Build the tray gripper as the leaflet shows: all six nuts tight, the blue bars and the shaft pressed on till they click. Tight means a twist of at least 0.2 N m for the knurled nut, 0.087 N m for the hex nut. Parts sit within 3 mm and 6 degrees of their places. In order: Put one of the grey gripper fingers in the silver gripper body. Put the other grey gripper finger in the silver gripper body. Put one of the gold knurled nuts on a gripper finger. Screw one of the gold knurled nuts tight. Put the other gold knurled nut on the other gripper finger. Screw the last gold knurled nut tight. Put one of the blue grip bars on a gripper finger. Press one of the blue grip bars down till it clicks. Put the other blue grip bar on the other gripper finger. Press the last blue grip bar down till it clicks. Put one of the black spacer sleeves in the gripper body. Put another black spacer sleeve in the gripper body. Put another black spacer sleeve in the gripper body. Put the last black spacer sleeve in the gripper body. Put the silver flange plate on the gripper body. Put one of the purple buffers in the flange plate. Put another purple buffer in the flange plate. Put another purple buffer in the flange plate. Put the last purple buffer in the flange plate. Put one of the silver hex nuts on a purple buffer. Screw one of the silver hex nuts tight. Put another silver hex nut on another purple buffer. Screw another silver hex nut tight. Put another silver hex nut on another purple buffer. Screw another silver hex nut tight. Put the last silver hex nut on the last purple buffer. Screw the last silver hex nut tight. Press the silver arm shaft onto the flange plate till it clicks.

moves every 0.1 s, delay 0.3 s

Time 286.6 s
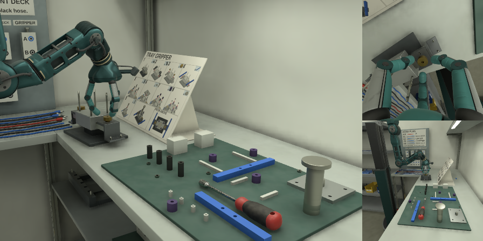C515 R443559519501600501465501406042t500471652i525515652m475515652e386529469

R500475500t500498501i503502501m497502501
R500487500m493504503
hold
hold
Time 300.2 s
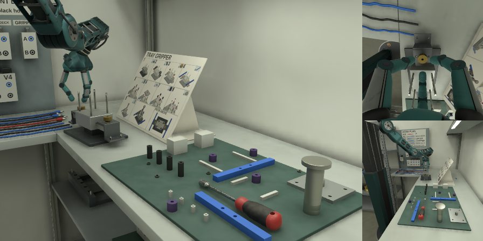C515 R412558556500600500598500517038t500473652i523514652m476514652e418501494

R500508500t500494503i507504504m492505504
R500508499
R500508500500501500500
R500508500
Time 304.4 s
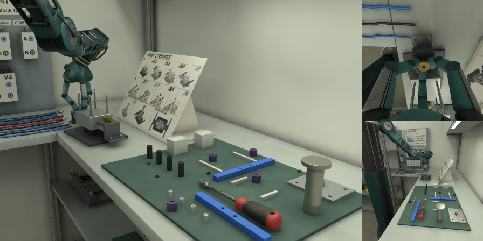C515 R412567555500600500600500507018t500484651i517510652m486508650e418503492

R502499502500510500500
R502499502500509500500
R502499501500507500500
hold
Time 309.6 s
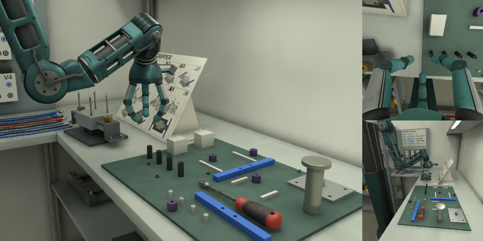C515 R478559487499600501508501400044t500470652i526515653m474515653e425526442

R553508478499513499500
R551504476499512499500
R547503473500512499500
R542503470500511499500
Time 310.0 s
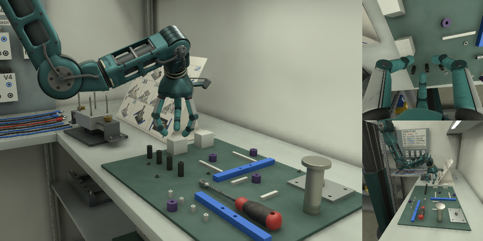C515 R499565478499600500487500401044t500470652i526515653m474515653e435524441

R538503467500511499500
R533503465500511499500
R528504464500510499500
R523504469500508499500
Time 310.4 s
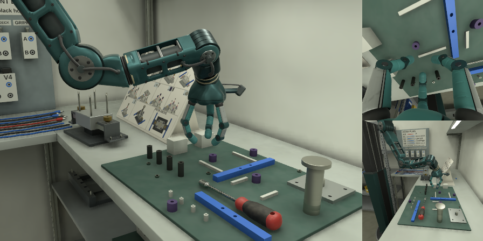C515 R518567466499600500471500404044t500470652i526515653m474515653e447518439

R517503477499507499500
R509502488
hold
hold
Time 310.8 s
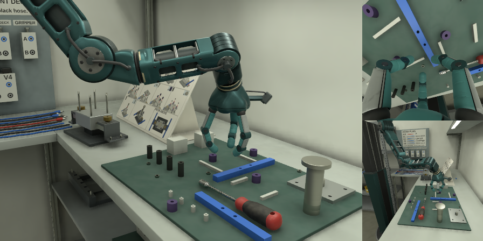C515 R529569452499600501458500409044t500470652i526515653m474515653e455514434

hold
hold
hold
R500507501
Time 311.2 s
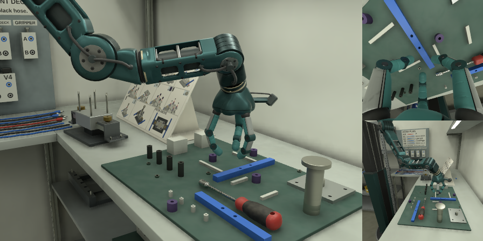C515 R530569450500600500456500410044t500470652i526515653m474515653e457513433

R499514502501499500500
R499517503
R500517502
R500516501
R499514500
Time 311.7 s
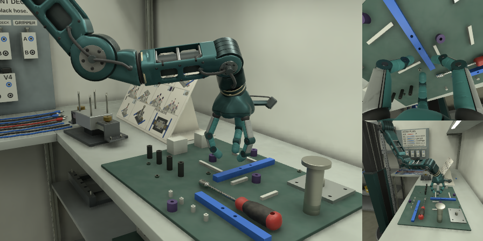C515 R530572451500600500457500410044t500470652i526515653m474515653e457513433

R499508500
hold
R500500500
hold
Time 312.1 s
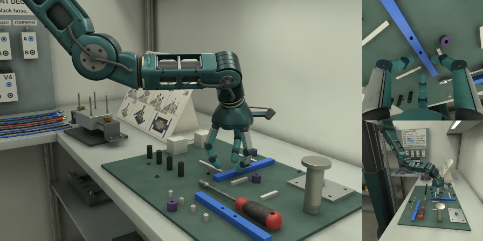C515 R530579451500600501457500410044t500470652i526515653m474515653e457513433

R500501500
R500504500
R500507500
R500508500
R500507500
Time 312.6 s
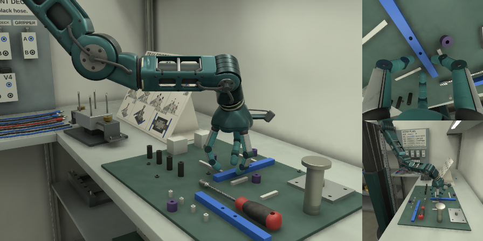C515 R530580451500600500457500410044t500470652i526515653m474515653e457513433

R500504500
hold
hold
Rt500505500i495497500m505497500
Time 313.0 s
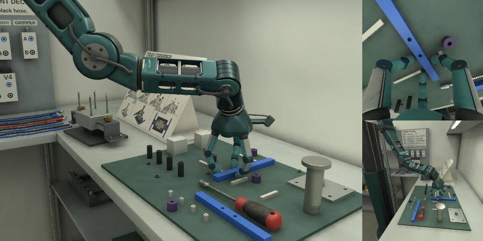C515 R530582451500600500457500410044t500470652i526515652m473515653e458512433

Rt500511500i490494500m510494500
Rt500511500i490494500m511494500
Rt500511500i490494500m500500499
Rt500500499i498499498m505497497
Rt500503496i493496494m511494494
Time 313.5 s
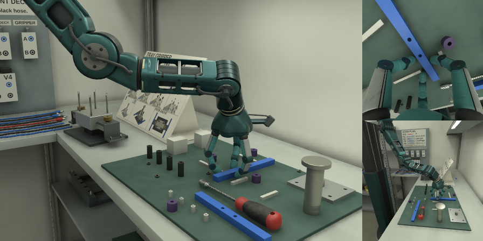C515 R530582451500600500457500410037t500474652i522513653m476514653e458512433

Rt500508494i487493491m518490491
Rm517490492
Rm516491493
Rm514492494
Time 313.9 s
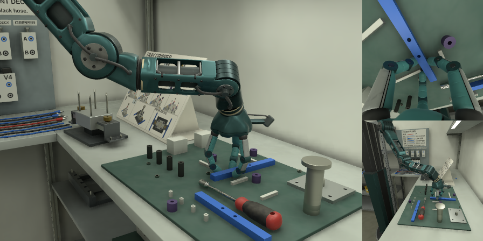C515 R530583451500600500457500410028t500480652i518510652m478513652e458512433

R504500501
hold
hold
hold
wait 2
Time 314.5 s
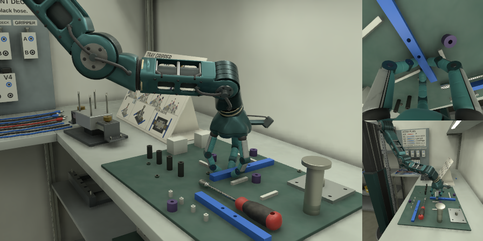C515 R529583451499600500457500410024t500481650i517510651m480512651e458512433

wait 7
R504492501
R504483501
R503472501
R501463501i486491493m509495496
R500454500500498500500t500505498i488492494m504498498
R502449500500496500500t500506498i486491493m506497498
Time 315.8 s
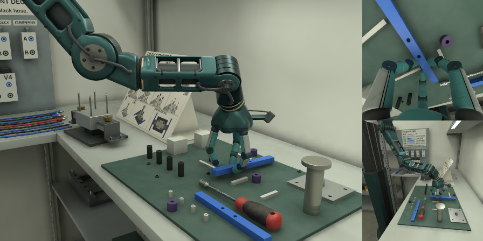C515 R530578451500600501457501410022t500482650i518510651m484509650e457513433

R506456500500490500500t500506497i486490492m507497497
R510470500499485501500i486490492
R513483500498482501500i486489492m507497497
R514489500498481500500i486489492m507497497
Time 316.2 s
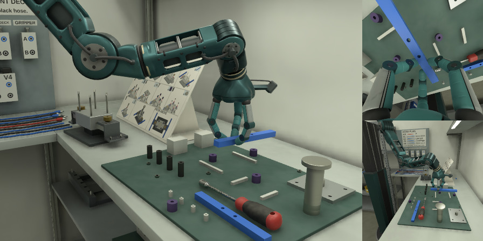C515 R531560451501600500461501408022t500482650i518510651m484509650e458512433

R513493500499480500500i486489492m507497497
R513493499499480499500t501505498i488490493m506498498
R512494499499481499500t501504499i489490494m504499499
R511495500499481498500t501503499i490491494m502501500
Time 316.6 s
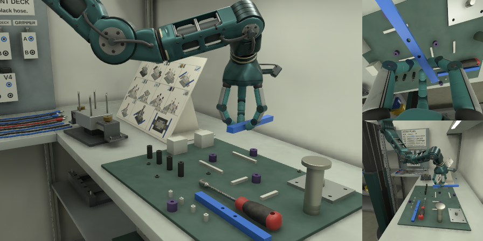C515 R536553451500600498486498401022t500482650i518510651m484509650e466505433

R511496501499480497500i490491494m502501499
R510496501499480497500t501503498i490491494m502500499
R509496501500481496500t501503498i490490494m503500499
R508497501500482496500t501504498i490490494m502501500
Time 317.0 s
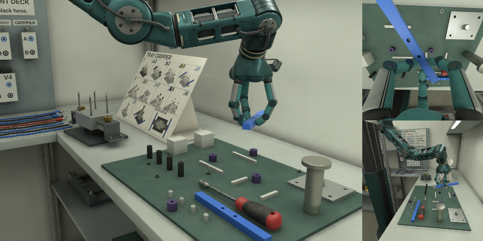C515 R541551451503600497514497401022t500482650i518510651m483510651e475495433

R507498501499481495500i490490494m502501500
R507497502499481494500t501504499i490490494m502501500
R507498502499481494500t501504499i490490494m502501500
R507498501498482494500i490490494m502501500
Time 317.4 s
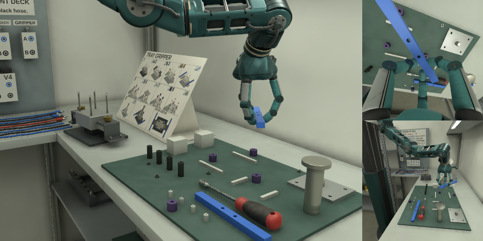C515 R545549451509600498540494409023t500482650i518510651m483510651e480487434

R506498501498482494500t501504498i490489494m502501500
R505499501498482494500t501504498i490489494m502501500
R505499501497482494500t501504498i490489494m502501500
R505499501497482494500t501504498i490489493m502501499
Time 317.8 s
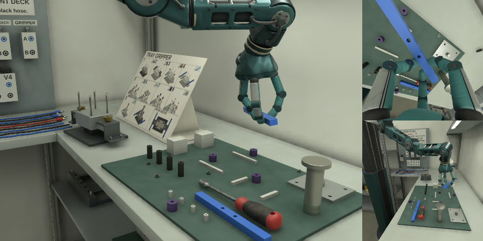C515 R548549452519598500563488423023t500482651i518510651m483510651e483482435

R505498502496482494500t501504498i490489493m502501499
R504499501496481494500t501504498i490489493m502502499
R504499501495481495500t501504498i490489493m502502500
R503499501495482496500t501504498i489488493m503501500
